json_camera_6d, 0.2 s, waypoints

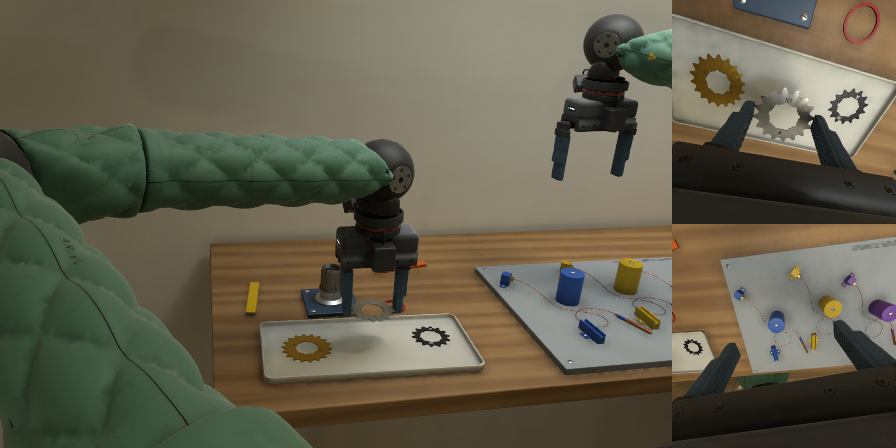R 427 -91 1072, -4 93 37, 95 -8 30, 110. L 54 121 943, -4 93 38, 98 -4 19, 67. Camera 521, 4 -93 -37
{"right": {"position": [0.427, -0.091, 1.072], "rotation": [-0.304, -0.365, 0.880, 0.952, -0.077, 0.297], "gripper": 0.110}, "left": {"position": [0.054, 0.121, 0.943], "rotation": [-0.193, -0.378, 0.905, 0.980, -0.036, 0.194], "gripper": 0.067}}

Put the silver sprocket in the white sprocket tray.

{"right": {"position": [0.427, -0.090, 1.073], "rotation": [-0.304, -0.366, 0.880, 0.952, -0.077, 0.297], "gripper": 0.110}, "left": {"position": [0.062, 0.154, 0.935], "rotation": [-0.189, -0.369, 0.910, 0.981, -0.037, 0.189], "gripper": 0.056}}
